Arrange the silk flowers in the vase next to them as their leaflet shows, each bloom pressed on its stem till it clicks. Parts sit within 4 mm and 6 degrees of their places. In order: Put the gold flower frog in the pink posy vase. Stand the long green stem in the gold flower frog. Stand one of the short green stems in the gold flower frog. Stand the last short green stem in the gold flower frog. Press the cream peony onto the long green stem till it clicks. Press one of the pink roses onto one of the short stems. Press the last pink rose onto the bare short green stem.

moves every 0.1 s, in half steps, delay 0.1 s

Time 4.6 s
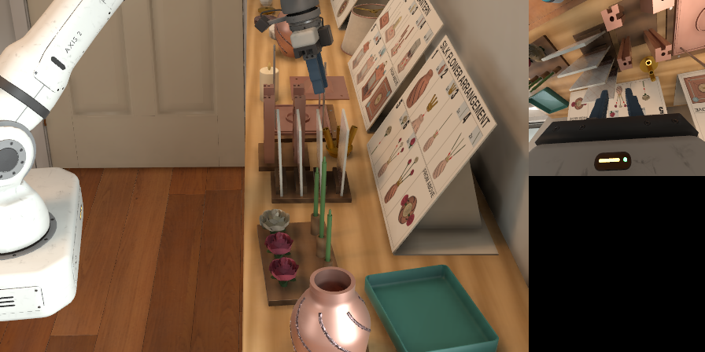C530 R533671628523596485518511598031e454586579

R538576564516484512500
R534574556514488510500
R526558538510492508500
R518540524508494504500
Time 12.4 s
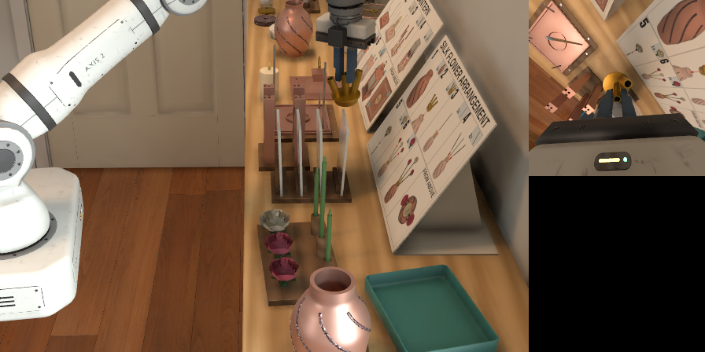C530 R544660629506600502588495452014e464593575

R504408432502468490500
R502422412500470492500
R500442396496470494500
R498460388494470496500
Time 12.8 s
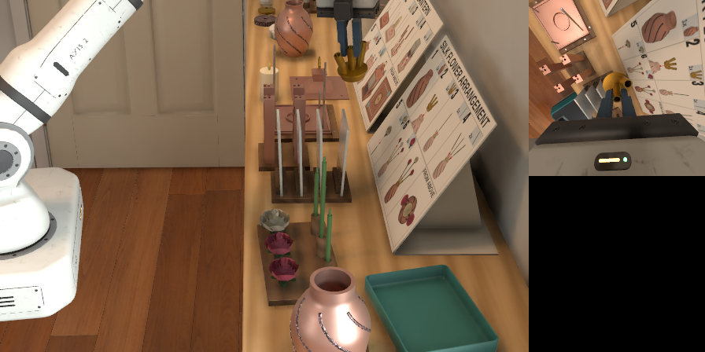C530 R544644612512599504596490473014e457578563

R496476384492470498500
R496484382492470500500
R496494382492472502500
R496502382492472502500
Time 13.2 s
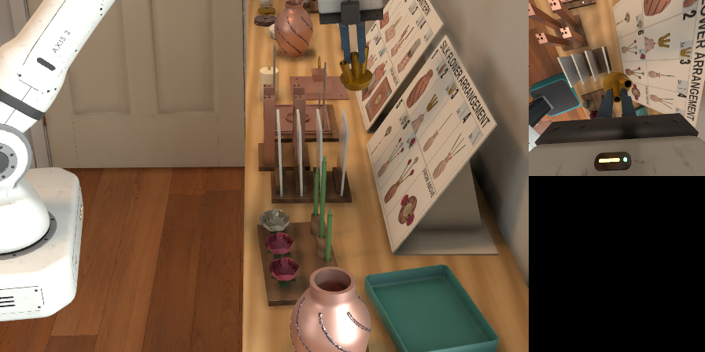C530 R543640588512599502599488494014e451568551

R494508382492472502500
R494510382492470502500
R494514382492472502500
R494518382492472502500
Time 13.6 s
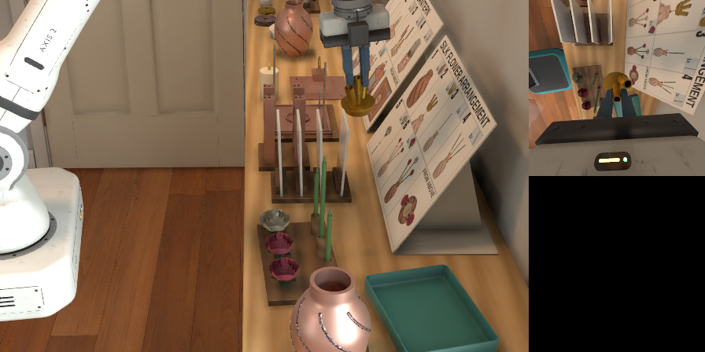C530 R542643564510599499598490516014e448564541

R492518382492474502500
R492518382494474502500
R492516382494474502500
R492518384494476502500
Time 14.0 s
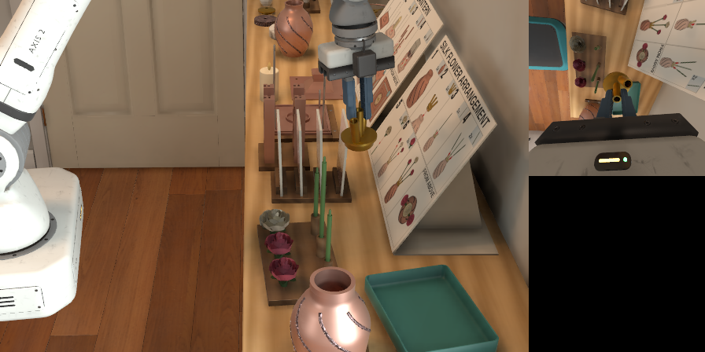C530 R541646539509599497594492534014e446561532

R490518384494478502500
R488518384494478502500
R486518382494480502500
R484518384494482502500
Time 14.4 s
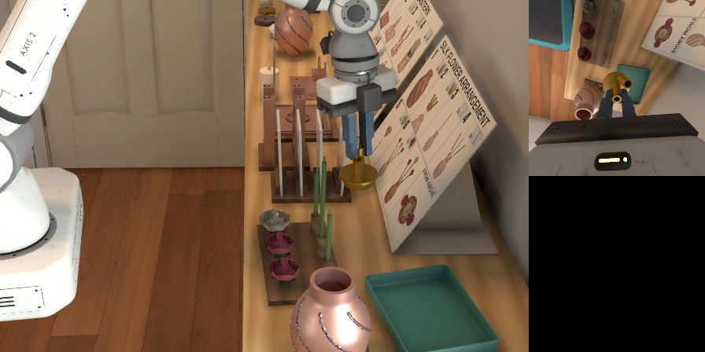C530 R538651515509599494587495549014e445561523

R480518386496484502500
R478518386496486502500
R474518392496488502500
R470518404496490504500
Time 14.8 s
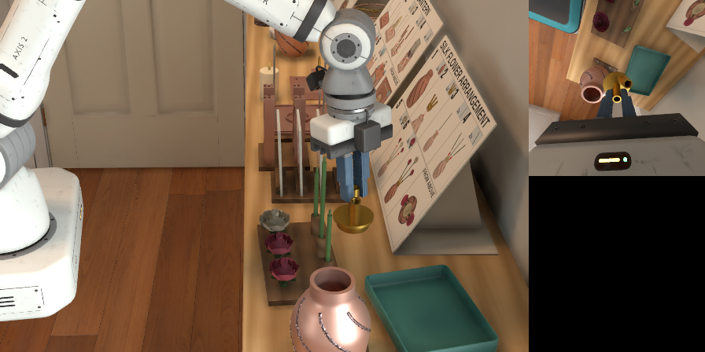C530 R534655491508599493582498558014e445561515

R472512428
R478508452498496502500
R486502478
R494500494
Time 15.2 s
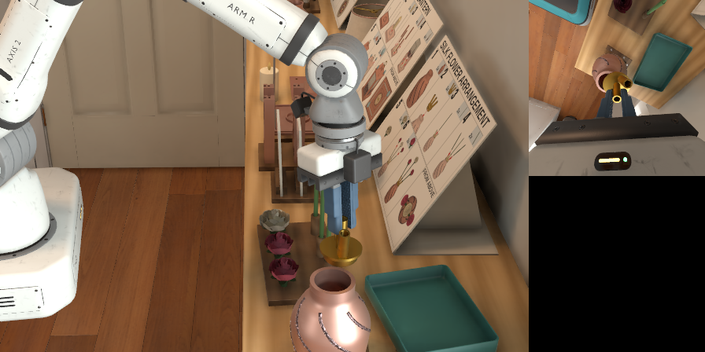C530 R529657480507599492580500561014e443561511

hold
hold
R496504488
R490512478500500502500
R488520474
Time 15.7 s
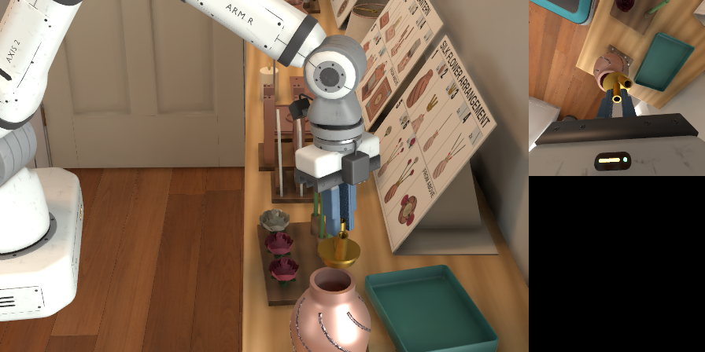C530 R528657479506599492579500561014e444561510

R492524480
R496524490
R498524496
R498524498
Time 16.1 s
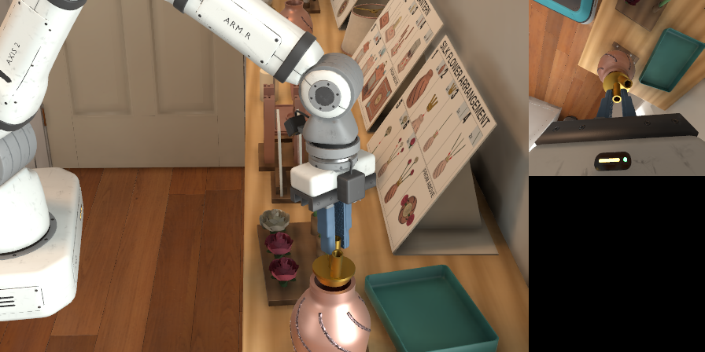C530 R527662476506599492580501561014e445562508

R500522500
R500512500
hold
hold
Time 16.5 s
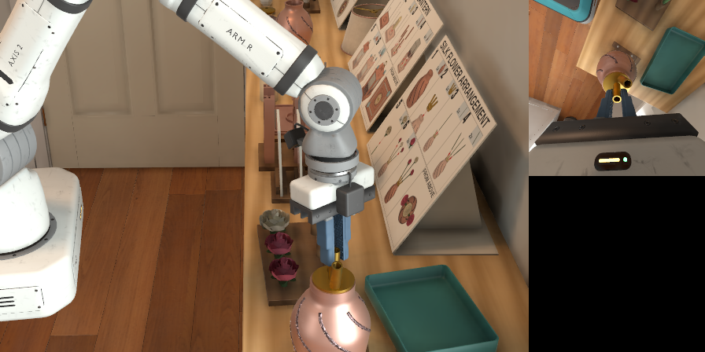C530 R527666475506599492580500561014e446563508

R500502500500500500516
hold
hold
R500502500
hold
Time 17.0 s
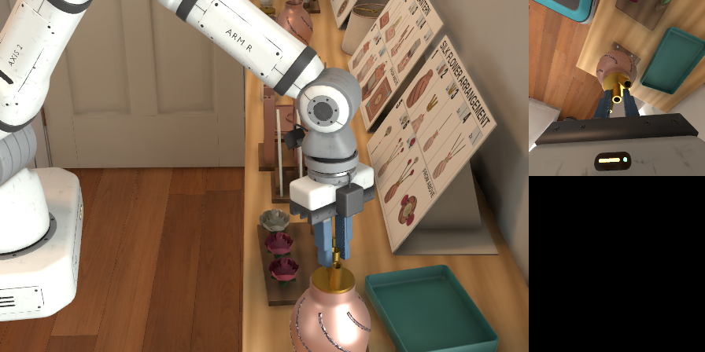C530 R527666475506599492580500560030e446563508

hold
R500488500
R498466502
R494452512504504500500
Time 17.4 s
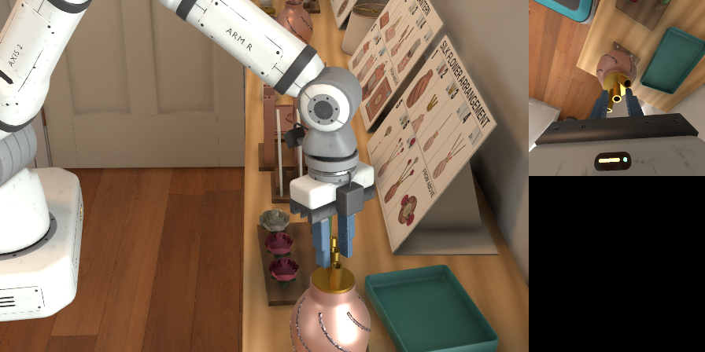C530 R527663476506599492580500561030e445562508

R492454524508512500500
R490474538514520500500
R488496552520528498500
R486512562524532498494
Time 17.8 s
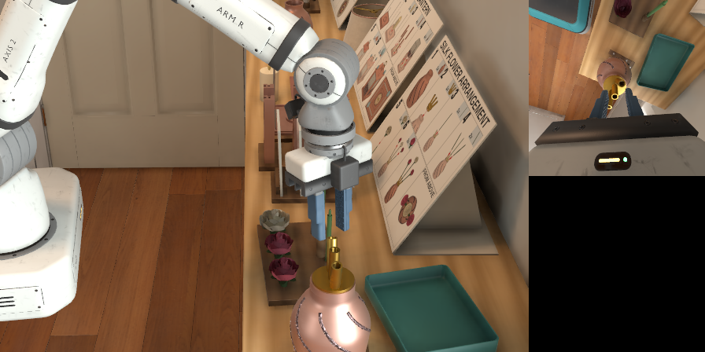C530 R525658483506600500587495549030e441560510

R488516562524532498500
R490514558524532498500
R490514556524532498500
R490514554524532498500
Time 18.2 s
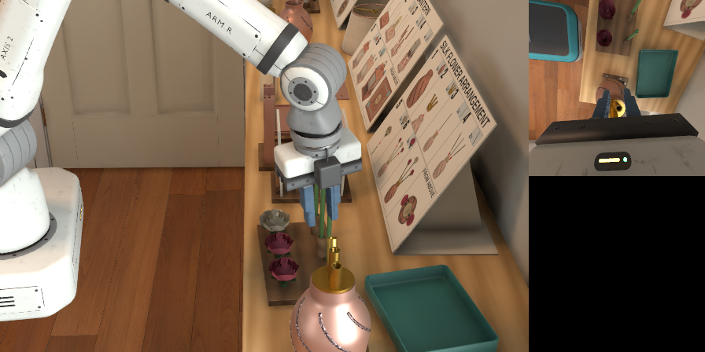C530 R523661495509598515596487526024e439558512

R490512552524532498500
R490512552524532496500
R490510550524532496500
R492512550524532498500
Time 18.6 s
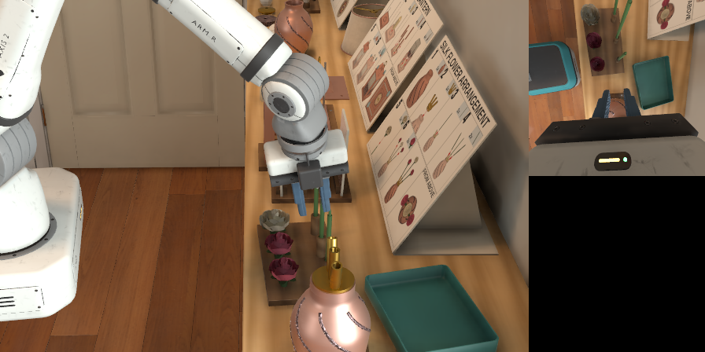C530 R521663506517594528598482501024e436557513

R494512548524532498500
R494514548524532498500
R494514548524532496500
R494518548524532498500
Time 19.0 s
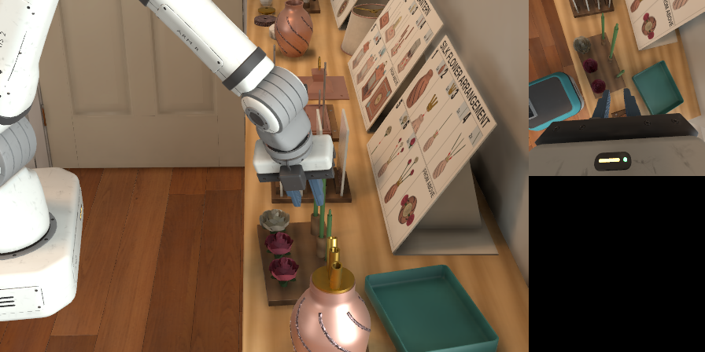C530 R520666516526588539595483475024e434556514

R496520548524532498500
R498522546524532498500
R498524544524532496500
R500528544526532496500
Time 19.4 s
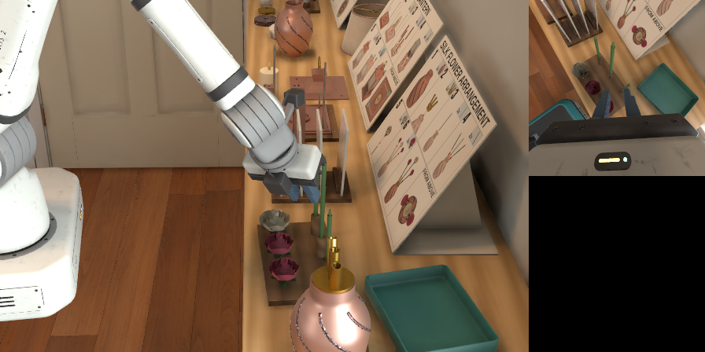C530 R519671525538580546586487451024e435556515

R502534544526532498500
R504538540524530498500
R506542534522530498500
R506540524518526498500
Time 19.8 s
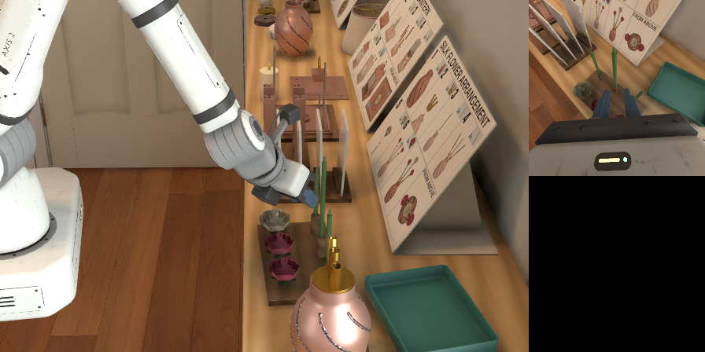C530 R520679534549572549573496432024e440559516

R508532514512518498500
R506518506508510498500
R502508504
hold
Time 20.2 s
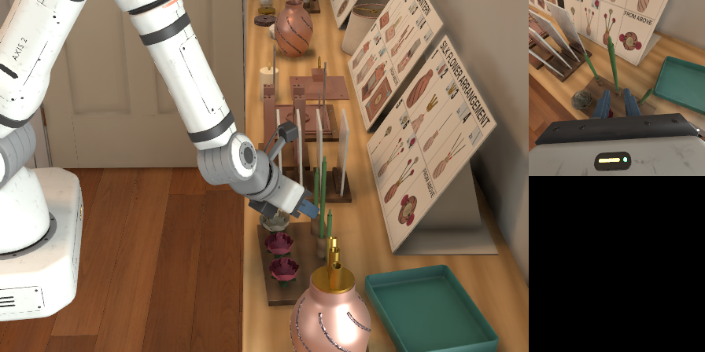C530 R521684536554568549567500426024e445561516

hold
hold
R512504510
R524508522498502502500
R534514530
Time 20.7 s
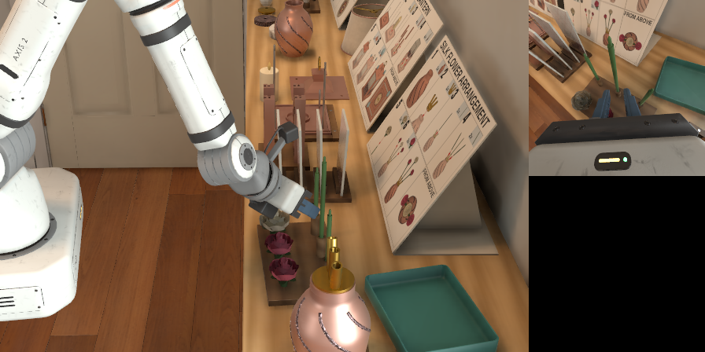C530 R522684537554568549567500426024e447562517

R534514530
R530512526
R524508522
R512504512
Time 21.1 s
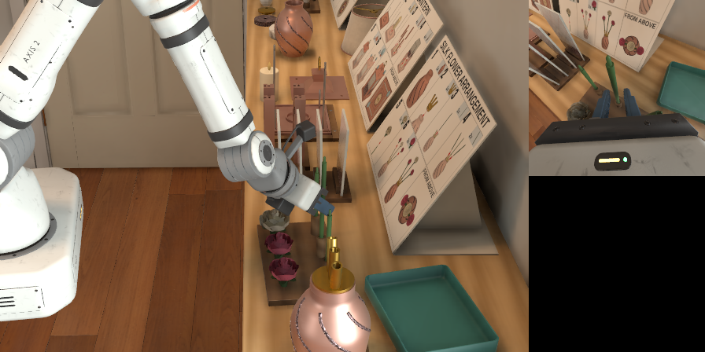C530 R529687543554569548566500425024e452565520

R504500504
hold
R500500500500500500476
R500500500
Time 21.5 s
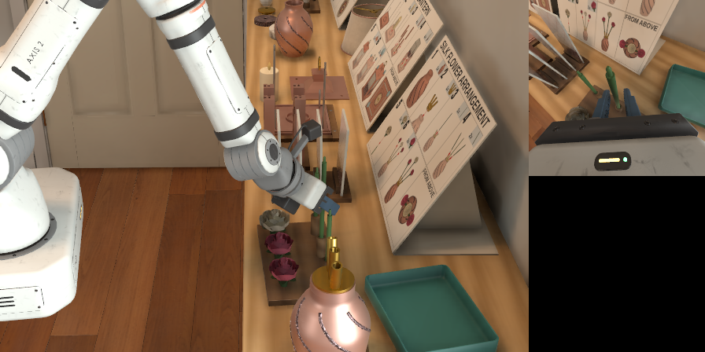C530 R530687544554569548566500425022e452565521

hold
hold
hold
hold
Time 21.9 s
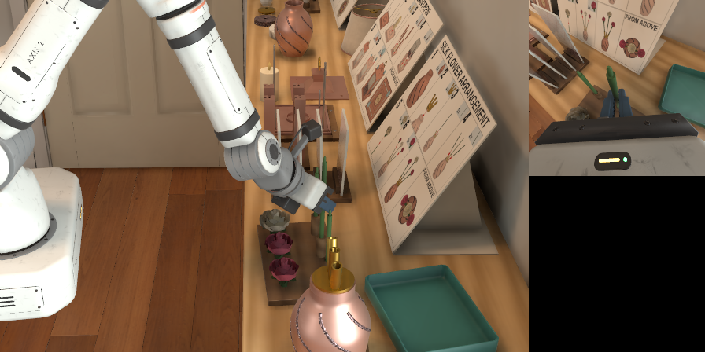C530 R530687544554569548566500425006e452565521

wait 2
R500480500
R500458500
R498436500
R500430496
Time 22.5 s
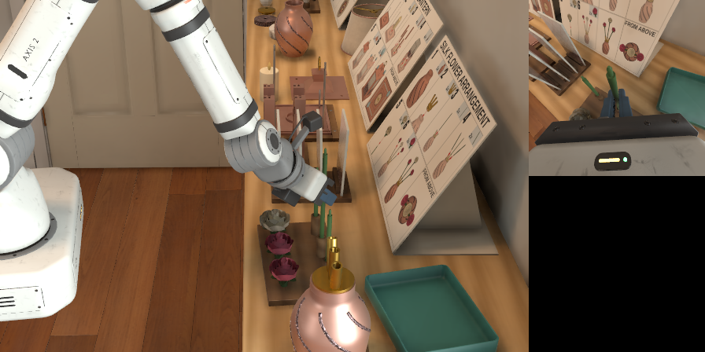C530 R530680544554569548566500425007e446561521

R512430480500504500500
R526434458500508500500
R540440436500516500500
R548446420500524500500
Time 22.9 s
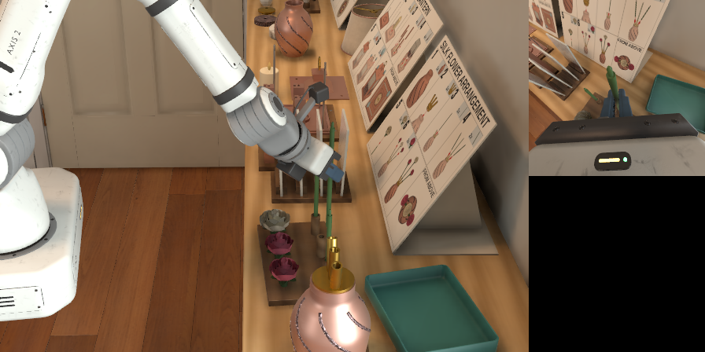C530 R535666536557569545562500421006e438557520

R542446412500530498500
R530440408500532498500
R512434408500532498500
R496432410500534500500
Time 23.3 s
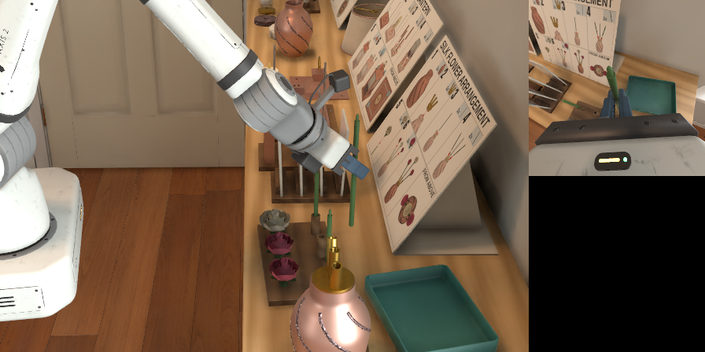C530 R541654518566568531543500410007e432555517

R482430414500534500500
R472430414500534500500
R468434412500534500500
R470438408500532500500
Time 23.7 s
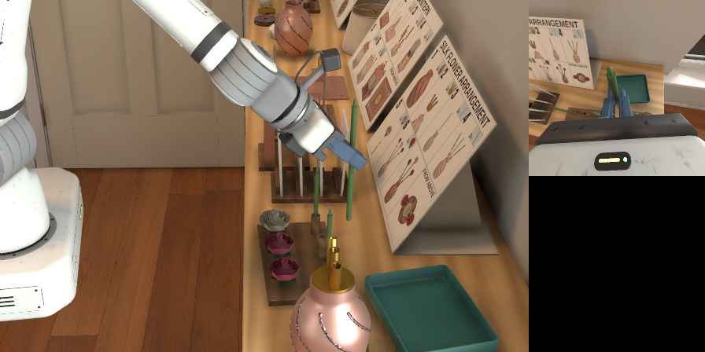C530 R536640500572568515520500402007e419550517

R474444406500530500500
R478454406500526500500
R482474416500520500500
R486492434498512500500
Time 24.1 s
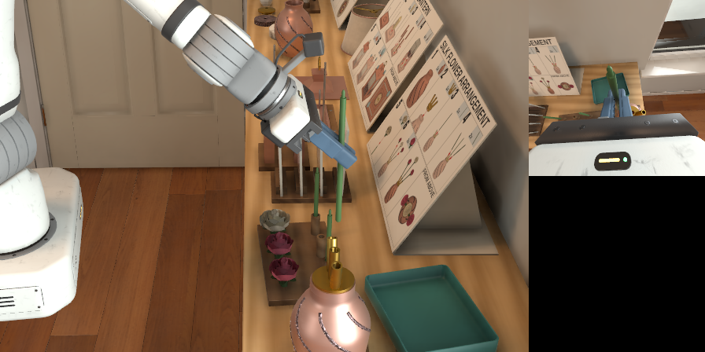C530 R531630481573568502502500400006e413549517

R492512462
R498522486500502500500
R500518498
hold
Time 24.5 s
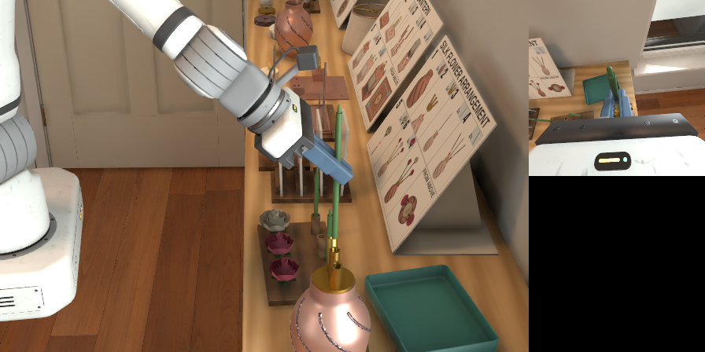C530 R530633476573568500500500400006e414550515

R500500500
hold
R500502500
R500506498
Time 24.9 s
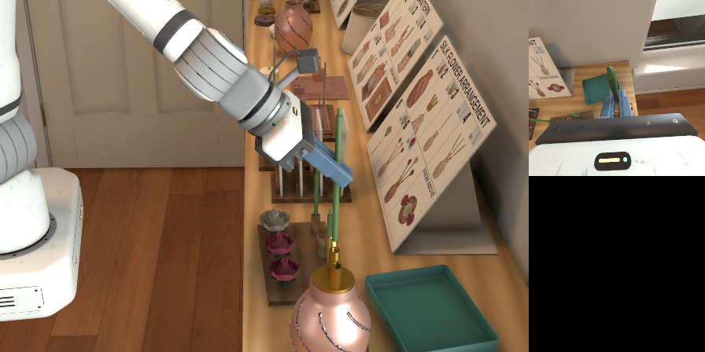C530 R530634476573568500500500400006e414550515

R500516496500500498500
R500526496
R500532498
R500542500
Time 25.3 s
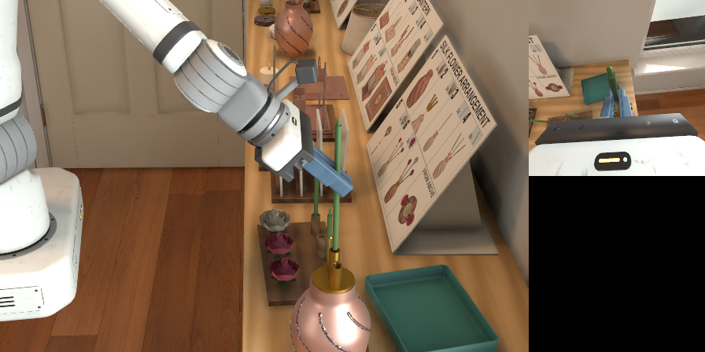C530 R530638475574567500500500400006e417550514

R500550500
R500546500
R500536500
R500518500
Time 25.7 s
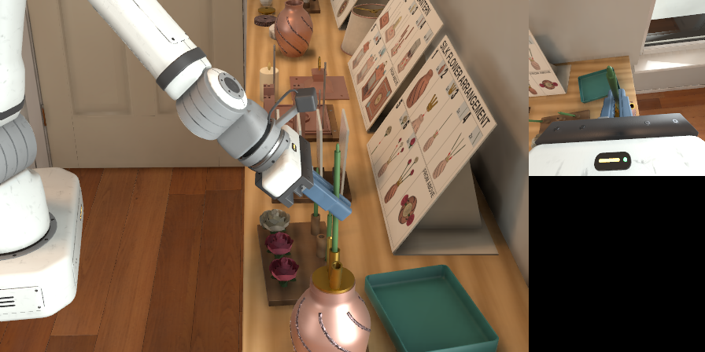C530 R530647475574568500500500400006e421552511

R500508500
hold
hold
R498500500500500500518
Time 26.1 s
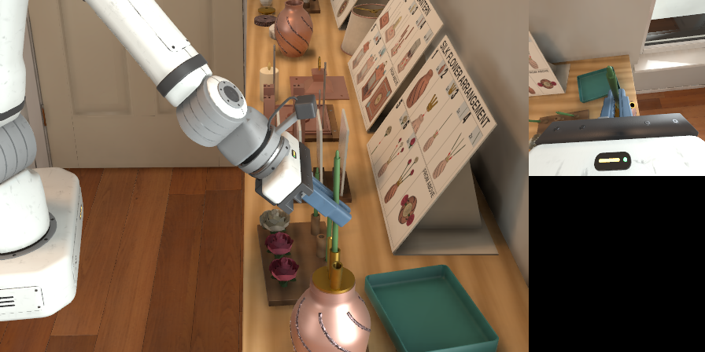C530 R530648475574567500500500400006e422552511

hold
hold
hold
R498498500
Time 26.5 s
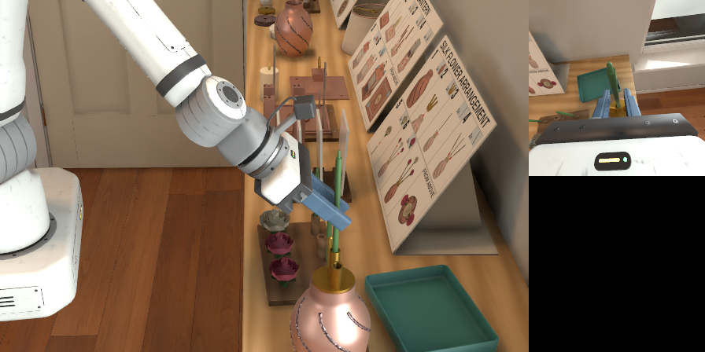C530 R530648475574567500500500400024e422552511

R482492502
R462488506500498500500
R452502524500494502500
R454524548500486504500
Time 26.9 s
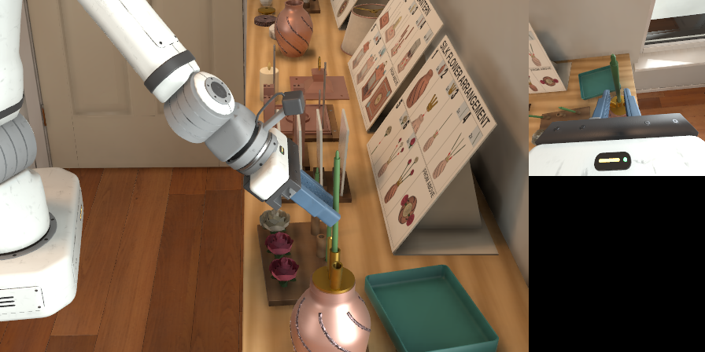C530 R523647477574568501501500400024e417550513

R466552570502478506500
R476568582502470506500
R490578588500464504500
R500578588500460500500
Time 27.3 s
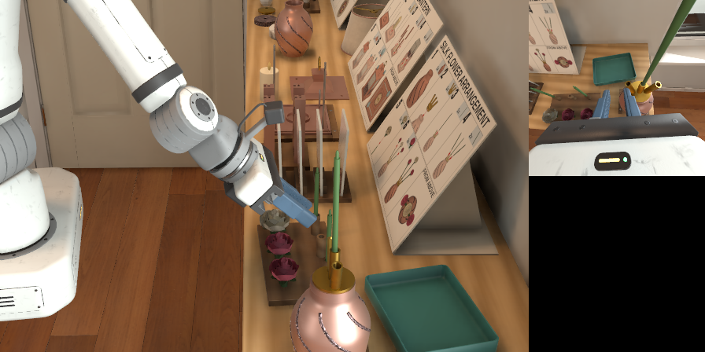C530 R518660493570570515521501402024e420551513

R508578588500460498500
R510578586500462498500
R512574582500466498500
R510566574500470498500
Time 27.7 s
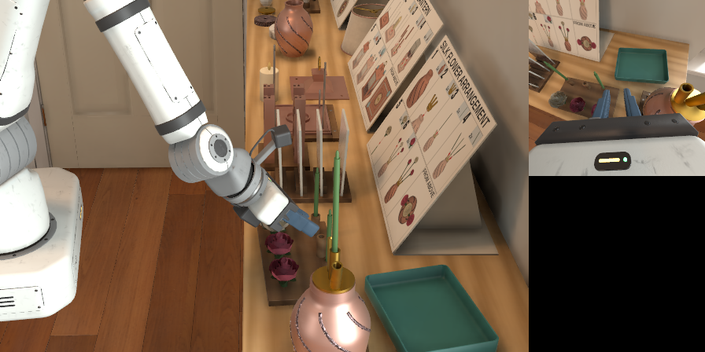C530 R520676511564569533546500411024e435557510

R508550556500478498500
R504534538500486498500
R502516520
hold
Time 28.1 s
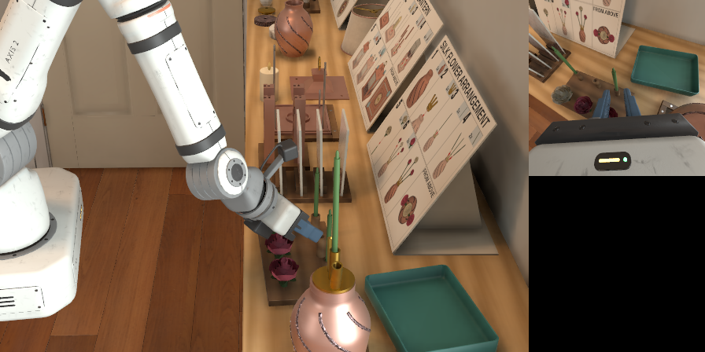C530 R521684520560569540556499417024e444561510

hold
hold
hold
R514506508502498500500
R528512518
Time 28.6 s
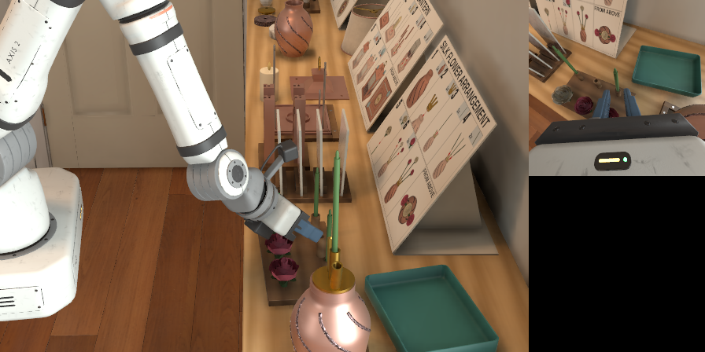C530 R522684520560569540556500417024e445562510

R536516524
R536514524
R532512522
R528510518
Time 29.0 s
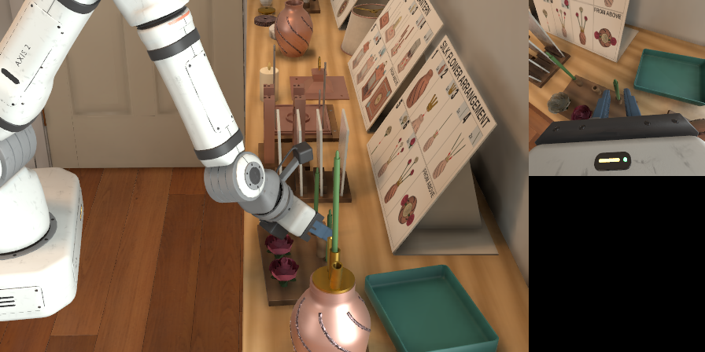C530 R529687524560568541557500418024e451565512

R516504510
R504500504
hold
R500500500500500500476
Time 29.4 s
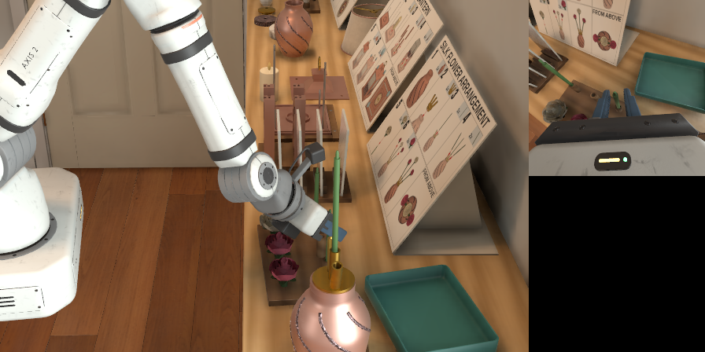C530 R532688526560568541556500417024e452566513

R500500500
hold
hold
hold
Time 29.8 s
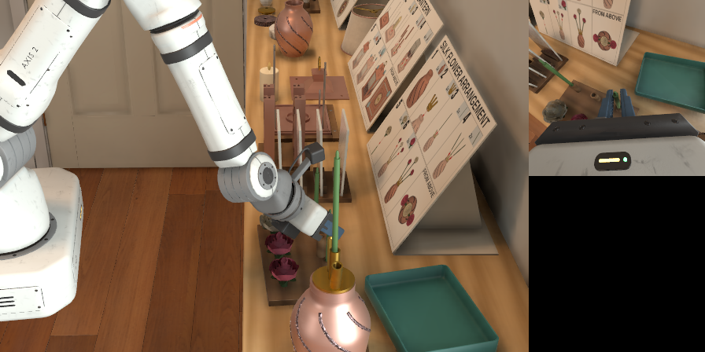C530 R532688526560568541556500417007e452566513

hold
hold
hold
R500480500
R500458500
